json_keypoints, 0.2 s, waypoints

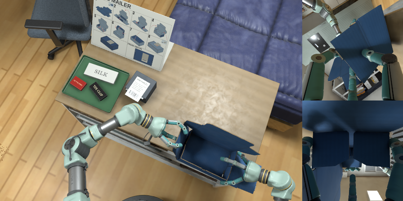R 534 -176 804, -3 91 -40, -87 18 45, 142, tips 0 -97 138, 79 46 141, -58 33 147. L 527 55 898, 2 -96 -28, -1 28 -96, 51, tips 0 34 146, 29 -17 147, -29 -17 147. Base. Camera 260 63 2052, 30 15 -94, 43 -90 0
{"right": {"points": [537.0, -286.2, 852.6, 604.7, -190.8, 767.3, 463.1, -162.2, 841.0], "thumb": [0.0, -96.6, 137.8], "index": [79.0, 46.4, 140.8], "middle": [-57.5, 33.3, 147.1]}, "left": {"points": [525.0, 170.2, 931.2, 527.2, 64.9, 863.5, 527.6, 45.1, 932.1], "thumb": [0.0, 33.6, 146.2], "index": [29.1, -16.9, 146.6], "middle": [-29.4, -16.8, 146.8]}, "base": [0.0, 0.0, 0.000]}

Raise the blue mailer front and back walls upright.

{"right": {"points": [537.1, -285.2, 851.8, 604.1, -189.0, 766.8, 462.5, -161.5, 840.9], "thumb": [0.0, -97.6, 137.8], "index": [80.0, 46.4, 139.8], "middle": [-56.5, 32.3, 148.1]}, "left": {"points": [525.5, 178.6, 928.7, 527.7, 73.2, 860.9, 528.0, 53.3, 929.9], "thumb": [0.0, 34.5, 147.1], "index": [29.3, -16.9, 146.5], "middle": [-29.5, -16.8, 146.7]}, "base": [-0.1, 0.0, 0.000]}
